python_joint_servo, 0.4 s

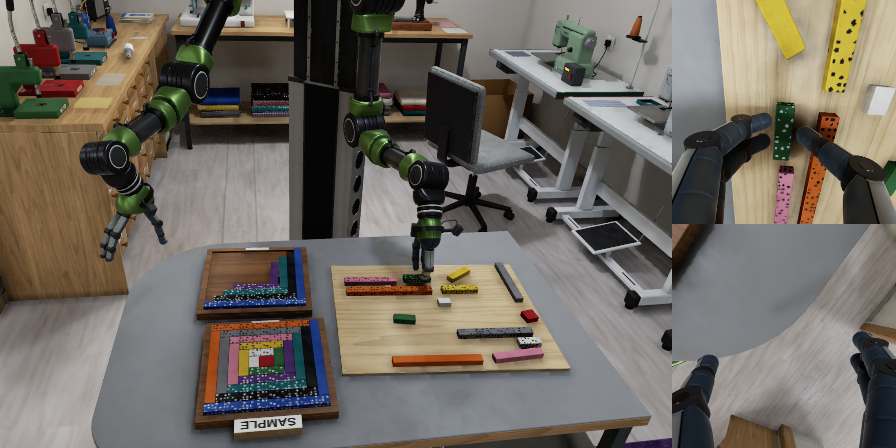R joints -9 46 39 14 -110 22, 685 -99 97, 20 2 -98, 96 -22 19, 126, tips 0 -75 146, 12 74 147, -12 74 147. L joints 50 -7 105 15 -60 157, 358 514 43, 0 0 -100, 86 50 0, 24, tips 0 21 146, 12 -20 147, -12 -20 147. Torso joints 732. Base. Camera 1437 773 828, -77 -36 -52, -45 89 4
right.servo_j([-0.160, 0.796, 0.683, 0.248, -1.921, 0.389])
right.gripper.move(0.126)
right.move_thumb(0.000, -0.075, 0.146)
right.move_index(0.012, 0.074, 0.147)
right.move_middle(-0.012, 0.074, 0.147)
left.servo_j([0.876, -0.127, 1.836, 0.257, -1.053, 2.743])
left.gripper.move(0.024)
left.move_thumb(0.000, 0.021, 0.146)
left.move_index(0.012, -0.020, 0.147)
left.move_middle(-0.012, -0.020, 0.147)
torso.move(0.732)
base.move(0.000, 0.000, 0.000)

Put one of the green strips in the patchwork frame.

left.servo_j([0.876, -0.128, 1.791, 0.264, -1.008, 2.728])
left.move_thumb(0.000, 0.020, 0.145)
left.move_index(0.012, -0.020, 0.146)
base.move(0.000, 0.000, -0.001)
